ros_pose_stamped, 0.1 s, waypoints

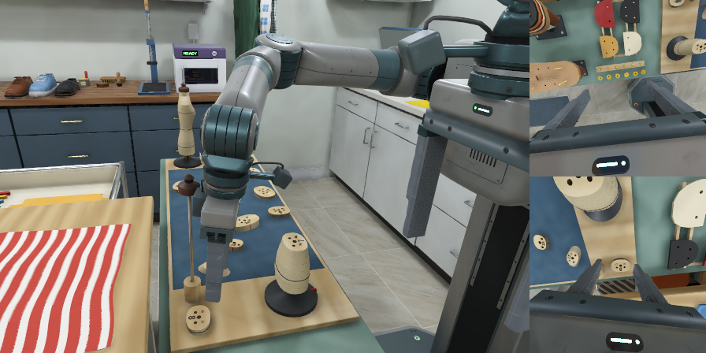R 676 84 105, 9 -4 -100, 30 95 -1, 71. L 474 353 298, 0 0 -100, 0 -100 0, 128. Base. Camera 741 579 509, -25 -88 -40, -96 26 3
right_pose: {position: {x: 0.6758, y: 0.0838, z: 0.1046}, orientation: {x: 0.152, y: 0.987, z: -0.012, w: 0.046}}
right_gripper: {position: 0.0713}
left_pose: {position: {x: 0.4740, y: 0.3525, z: 0.2976}, orientation: {x: -1.000, y: -0.001, z: 0.001, w: 0.000}}
left_gripper: {position: 0.1280}
base: {forward: 0.0000, left: 0.0000, turn_left: 0.000}

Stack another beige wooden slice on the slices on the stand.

right_pose: {position: {x: 0.7036, y: 0.0870, z: 0.0572}, orientation: {x: 0.182, y: 0.980, z: -0.016, w: 0.085}}
right_gripper: {position: 0.0683}
left_pose: {position: {x: 0.4738, y: 0.3526, z: 0.2976}, orientation: {x: -1.000, y: -0.001, z: 0.000, w: 0.001}}
base: {forward: -0.0001, left: 0.0000, turn_left: 0.000}
